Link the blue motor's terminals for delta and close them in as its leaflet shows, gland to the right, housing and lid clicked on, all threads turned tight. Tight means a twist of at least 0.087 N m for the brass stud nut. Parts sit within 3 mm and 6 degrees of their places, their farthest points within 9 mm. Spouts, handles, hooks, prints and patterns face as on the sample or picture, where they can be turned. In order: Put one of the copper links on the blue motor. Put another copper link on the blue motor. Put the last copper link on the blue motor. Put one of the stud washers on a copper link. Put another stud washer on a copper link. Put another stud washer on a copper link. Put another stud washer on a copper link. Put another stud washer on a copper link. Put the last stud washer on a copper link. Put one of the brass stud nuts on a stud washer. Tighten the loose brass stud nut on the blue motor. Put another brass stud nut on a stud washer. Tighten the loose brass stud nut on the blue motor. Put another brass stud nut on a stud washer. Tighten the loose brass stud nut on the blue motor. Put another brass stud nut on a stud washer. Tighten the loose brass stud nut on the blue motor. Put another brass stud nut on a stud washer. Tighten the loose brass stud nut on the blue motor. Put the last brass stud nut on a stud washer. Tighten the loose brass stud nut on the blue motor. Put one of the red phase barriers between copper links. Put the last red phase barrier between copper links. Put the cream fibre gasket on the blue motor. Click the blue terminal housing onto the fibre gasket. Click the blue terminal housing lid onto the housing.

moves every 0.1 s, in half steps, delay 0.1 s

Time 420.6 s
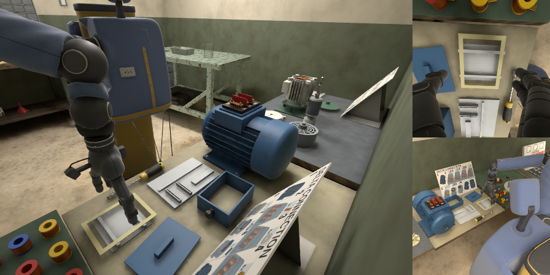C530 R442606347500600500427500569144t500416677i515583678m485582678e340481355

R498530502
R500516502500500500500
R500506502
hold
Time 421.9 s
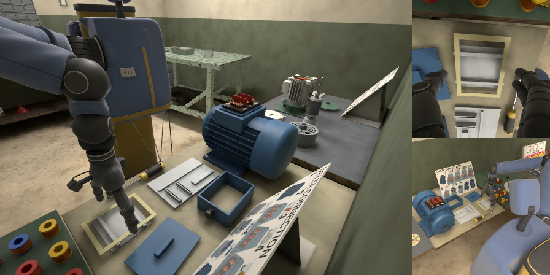C530 R441613346500600500427500568144t500416677i515583678m485582678e340488352

R500526502e504530490
R500530504e500546486
R498526502e498542488
R500518502e500526492
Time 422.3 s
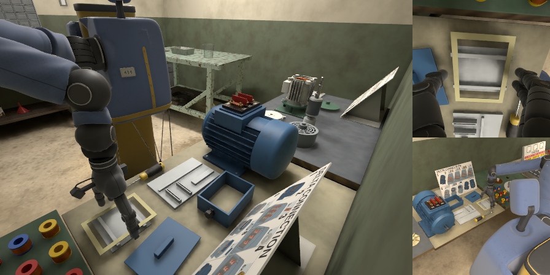C530 R441619346500600500427500568144t500416677i515583678m485582678e341494350

R500508502
hold
hold
Rt500504500i500497500m500497500
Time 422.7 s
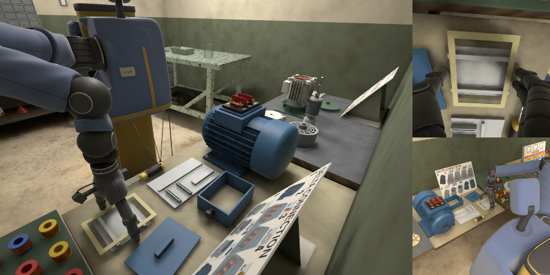C530 R441621346500600500427500568144t500416677i515583678m485582678e341495350

Rt500505500i500496500m500496500
hold
Rt500503500i500496500m500496500
Rt500502500i500496500m500496500
Rt500502500
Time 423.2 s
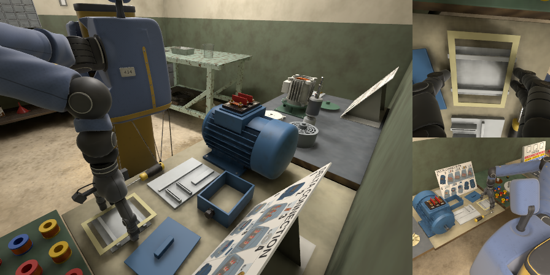C530 R441621346500600500427500568131t500422677i515576679m485576679e340495350

Rt500502500i500496500m500497500
Rt500503500m500497500
Rt500499500i500496500m500496500
Ri500501500m500501500
Rt500504501i500498500m500499500
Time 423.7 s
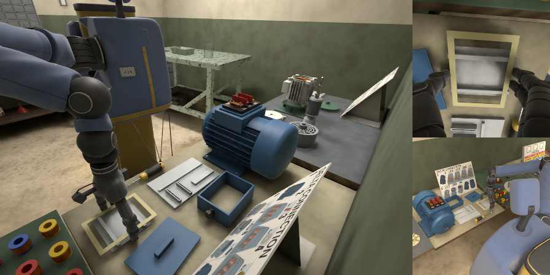C530 R441621346500600500427500568128t500422676i515573678m485573678e340495350

Rt500510502i500496501m500496501
Rt500512502i500492501m500493501
Rm500492501
Ri500491501m500491501
Rt500510501i500491501
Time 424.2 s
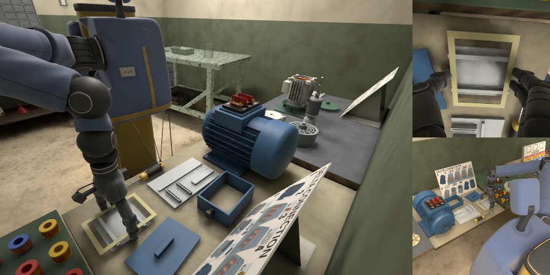C530 R441621346500600500427500568125t500425677i515572678m485573678e340495350

hold
R500496502
R500490502
R500480502
R502464504
R504450506
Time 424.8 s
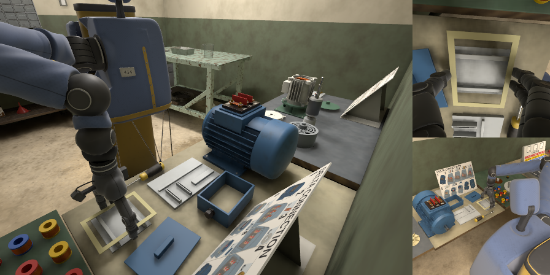C530 R441619346501600500427500568125t500425677i515572678m485573678e340494350

R510436512
R518424520e510464512
R530412532e522454514
R543406541e530452514
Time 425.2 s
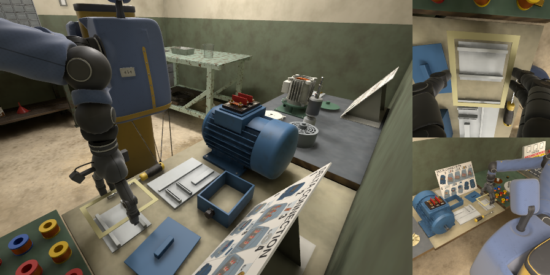C530 R444605348501600500427501568125t500425677i515572678m485572678e340488352

R553408551e544452513
R559418557e554446517
R563426559e562428527
R565428563e564430531
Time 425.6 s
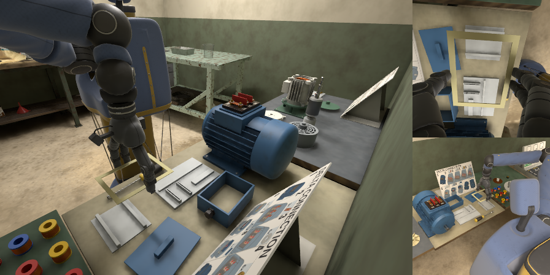C530 R455587359500600499427501568125t500425677i515572678m485572678e348477356

R569432567e564446527
R569438567e564462521
R571442567e566466521
R571446569e569452535
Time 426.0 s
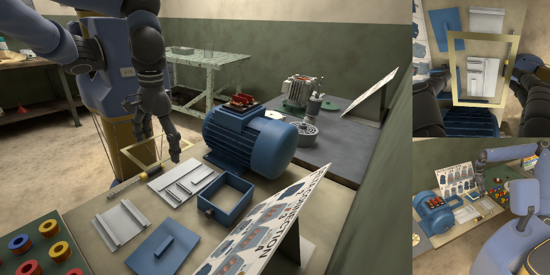C530 R470573373500600499427500568125t500425677i515572678m485572678e363463362

R575448573e573440547
R575450575e573450545
R575454573e570470533
R577458573e572478531
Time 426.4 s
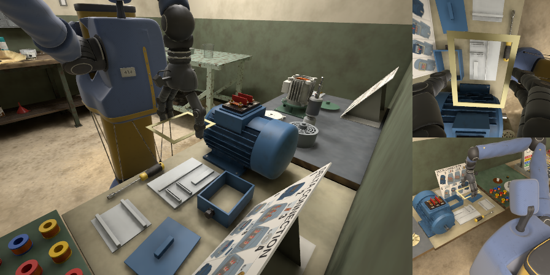C530 R488561390500600499427500568125t500425677i515572678m485572678e383449373

R577460575e574480533
R577462575e577484537
R579464577e577486539
R579468579e579488543
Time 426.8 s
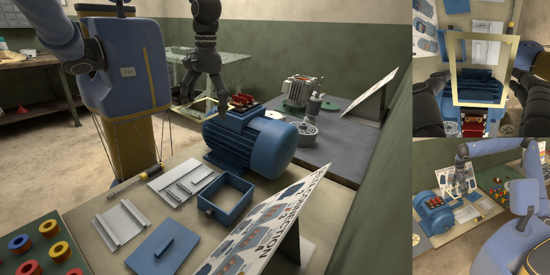C530 R503555403500600500427500568125t500425677i515572678m485572678e395445380

R579470579
R581474577
R581480577
R579486577e579498551
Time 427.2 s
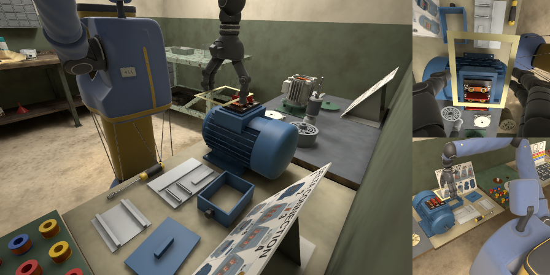C530 R520549420500600500427500568125t500425677i515572678m485572678e413443390

R571496571
R559504561
R543516543
R526524528
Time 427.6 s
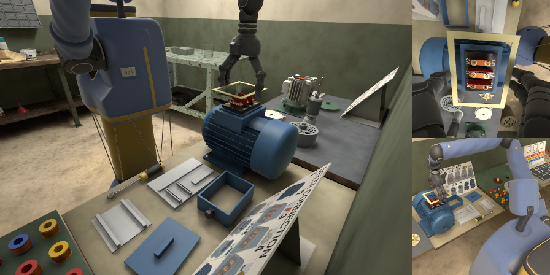C530 R535549433500600500427500568125t500425677i515572678m485572678e429443401

R512522514
R504516506
hold
hold
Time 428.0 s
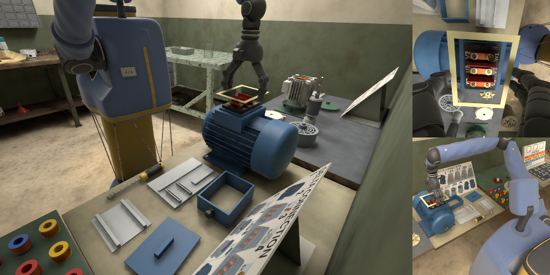C530 R537554436500600500427500568125t500425677i515572678m485572678e434446401

hold
R500508504
R498518504
R498526502
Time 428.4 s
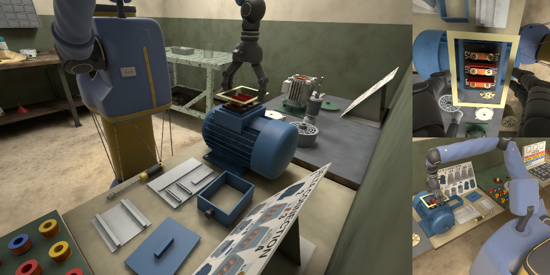C530 R537555436500600500427500568125t500425677i515572678m485572678e434446401

R500530502
R500534502
R500534504e510516494
R500526504e508512496
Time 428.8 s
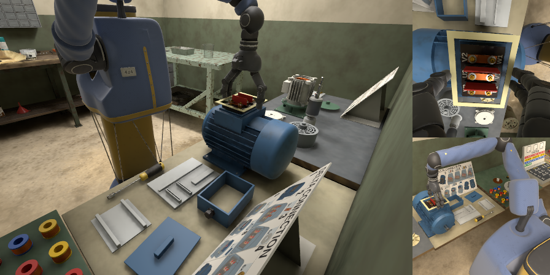C530 R537562436500600500427500568125t500425677i515572678m485572678e436450398

R500518504
R500512502
R500506502
R498502502
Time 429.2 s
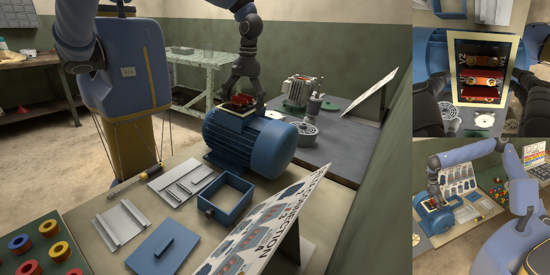C530 R537566436500600500427500568125t500425677i515572678m485572678e437452398

hold
hold
R500498504498500500500
hold
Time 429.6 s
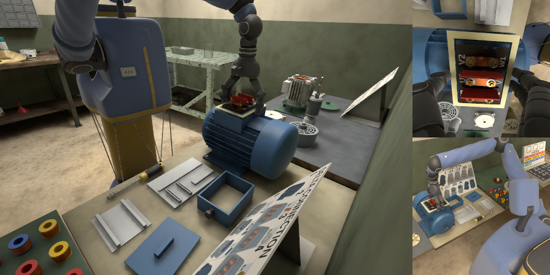C530 R537567436500600500427500568125t500425677i515572678m485572678e437452398

hold
R500502502
R500506502
R500508502
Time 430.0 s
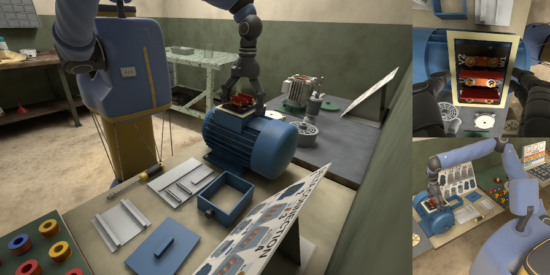C530 R537567436500600499427501568125t500425677i515572678m485572678e437452398

R502508502
hold
R500496502
hold
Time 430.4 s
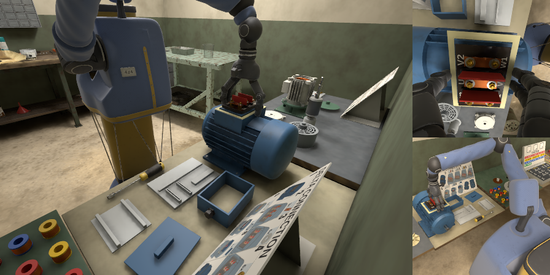C530 R537568436500600499427501568125t500425677i515573678m485573678e438453397

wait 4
Rt500505501i500495501m500495501
Rt500501500i500499500m500499500
Rt500499500i500501500m500501500
Rt500497500i500503500m500503500
Rt500496500i500504500m500504500
Rt500495500i500505500m500505500
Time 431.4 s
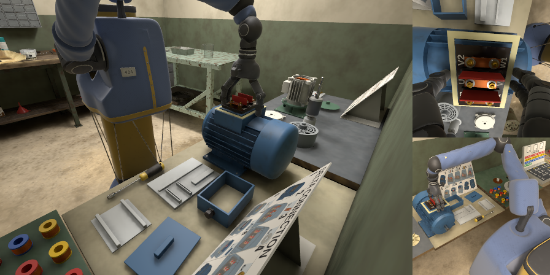C530 R537568435500600499427501568132t500422677i515576678m485576678e437453397

R500498504t500497500m500503500
Rm500502500
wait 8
R500492504
R500482502
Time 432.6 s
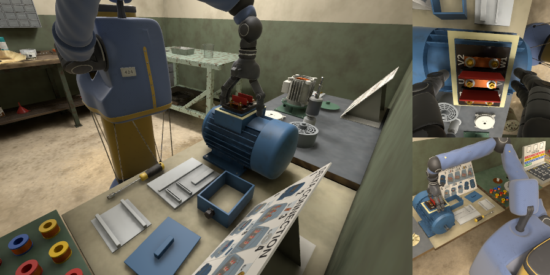C530 R537568436500600499427501568138t500419677i515580678m485580678e437453397

R500466500
R498454494t500504500i500496500m500497500
R494442480t500504501i500498501m500498501
R489438458t500503500i500497500m500497500
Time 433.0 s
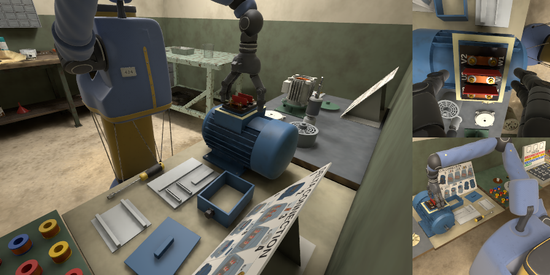C530 R537562435500600499427501568137t500419677i515579678m485579678e435450398

R483446432500498500500t500502500
R479458410t500506501i500495501m500495501e456482485
R477476398500498500500t500500499i500500499m500500499e460490479
R477492398500498500500t500501500i500497500m500498500e466500473
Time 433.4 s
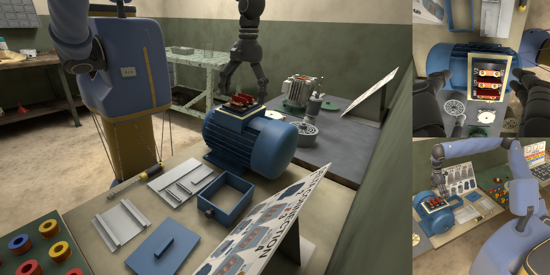C530 R533550418501600500426501567127t500425677i515575679m485575679e424444395

R475510398t500497499i500502499m500501499e472512468
R475524398498498500500m500501500e476520466
R477538404i500502500e481526464
R479548410498498500500
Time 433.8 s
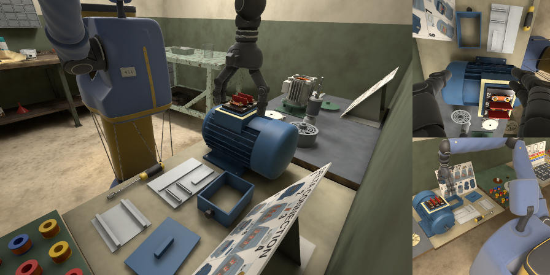C530 R527554395501600500425500566130t500423677i515576678m485575678e417447388

R479564416
R481574424498498500500
R483582436498498500500
R485588448498498500500e505552466
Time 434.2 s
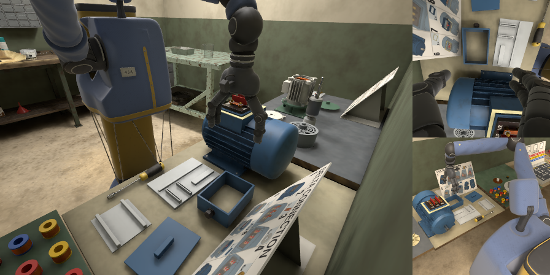C530 R523566379500600500424500565131t500423676i515576678m485576678e415454381

R489598458498498500500e510554468
R492600470
R494590480500498500500
R496580490
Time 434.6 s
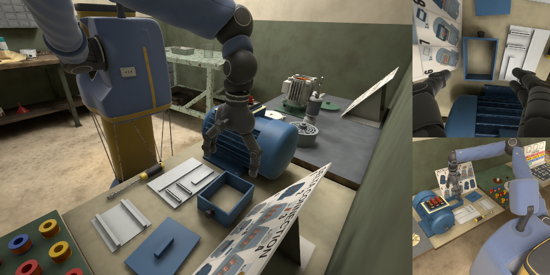C530 R521587369500600500423500564131t500423676i515576678m485576678e416465374

R498562496
R498546500
R498530502
R500518502
